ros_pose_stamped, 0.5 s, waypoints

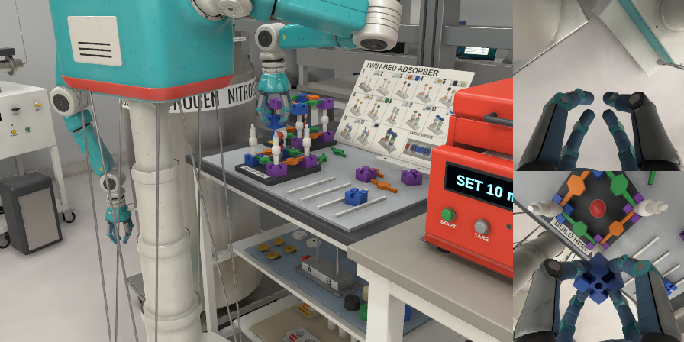R 257 -201 1042, 1 0 -100, -26 -97 0, 34, tips 0 -24 122, 24 0 122, 0 24 122, -23 0 122. L 82 341 592, 0 0 -100, 0 -100 0, 20, tips 0 17 123, 17 0 123, 0 -17 123, -17 0 123. Base. Camera -755 -1005 1361, 71 62 -34, 64 -76 -4
right_pose: {position: {x: 0.2574, y: -0.2010, z: 1.0417}, orientation: {x: 0.991, y: -0.131, z: 0.004, w: 0.001}}
right_gripper: {position: 0.0342}
right_thumb: {thumb_x: 0.0000, thumb_y: -0.0239, thumb_z: 0.1222}
right_index: {index_x: 0.0244, index_y: 0.0000, index_z: 0.1224}
right_middle: {middle_x: 0.0000, middle_y: 0.0237, middle_z: 0.1220}
right_ring: {ring_x: -0.0231, ring_y: 0.0000, ring_z: 0.1225}
left_pose: {position: {x: 0.0818, y: 0.3410, z: 0.5924}, orientation: {x: -1.000, y: 0.000, z: 0.001, w: 0.000}}
left_gripper: {position: 0.0199}
left_thumb: {thumb_x: 0.0000, thumb_y: 0.0168, thumb_z: 0.1231}
left_index: {index_x: 0.0168, index_y: 0.0000, index_z: 0.1232}
left_middle: {middle_x: 0.0000, middle_y: -0.0165, middle_z: 0.1232}
left_ring: {ring_x: -0.0168, ring_y: 0.0000, ring_z: 0.1232}
base: {forward: 0.0000, left: 0.0000, turn_left: 0.000}

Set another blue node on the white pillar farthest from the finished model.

right_pose: {position: {x: 0.2576, y: -0.2005, z: 1.0365}, orientation: {x: 0.991, y: -0.130, z: 0.005, w: -0.003}}
right_gripper: {position: 0.0193}
right_thumb: {thumb_x: 0.0000, thumb_y: -0.0088, thumb_z: 0.1152}
right_index: {index_x: 0.0003, index_y: 0.0000, index_z: 0.1103}
right_middle: {middle_x: 0.0000, middle_y: 0.0027, middle_z: 0.1120}
right_ring: {ring_x: -0.0001, ring_y: 0.0000, ring_z: 0.1105}
left_pose: {position: {x: 0.0817, y: 0.3407, z: 0.5924}, orientation: {x: -1.000, y: 0.000, z: 0.001, w: 0.000}}
left_thumb: {thumb_x: 0.0000, thumb_y: 0.0169, thumb_z: 0.1231}
left_index: {index_x: 0.0171, index_y: 0.0000, index_z: 0.1233}
left_middle: {middle_x: 0.0000, middle_y: -0.0164, middle_z: 0.1235}
left_ring: {ring_x: -0.0171, ring_y: 0.0000, ring_z: 0.1233}
base: {forward: -0.0001, left: 0.0000, turn_left: 0.000}
